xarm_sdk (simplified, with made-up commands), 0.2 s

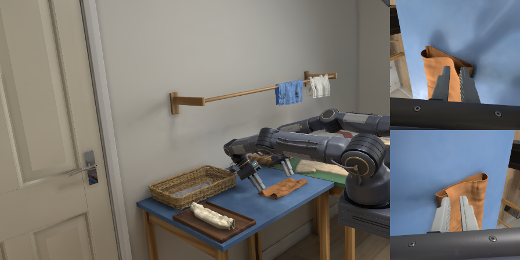R 567 -127 36, -56 17 -81, -83 0 56, 14. L 564 104 37, -54 -18 -82, 83 0 -55, 14. Base. Camera -386 1241 631, 76 -62 -20, -65 -76 -9
right.set_servo_cartesian([566.8, -127.3, 36.2, 145.2, 8.0, -95.3])
right.set_gripper_position(107)
left.set_servo_cartesian([564.3, 103.7, 36.5, -146.1, 8.3, 95.7])
left.set_gripper_position(107)
base.move(0.0, 0.0, 0.0)

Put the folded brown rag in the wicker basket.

right.set_servo_cartesian([577.3, -128.7, 42.0, 150.7, 8.4, -95.0])
left.set_servo_cartesian([575.7, 104.3, 42.3, -151.5, 9.0, 94.9])
